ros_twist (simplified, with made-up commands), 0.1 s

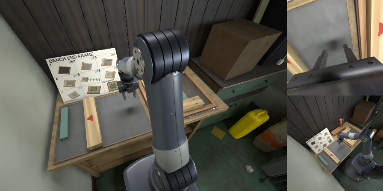R 497 37 121, 0 -1 -100, 1 -100 1, 50. Base. Head -20 49. Camera 14 127 680, 62 -23 -75, -35 -94 0

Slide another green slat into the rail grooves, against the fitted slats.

twist: {linear: {x: -0.011, y: 0.274, z: -0.002}, angular: {x: 0.02, y: -0.05, z: 0.05}}
gripper: {position: 0.050}
cmd_vel: {linear: {x: 0.000, y: 0.000}, angular: {z: 0.00}}
head: {pan: 0.00, tilt: 0.00}
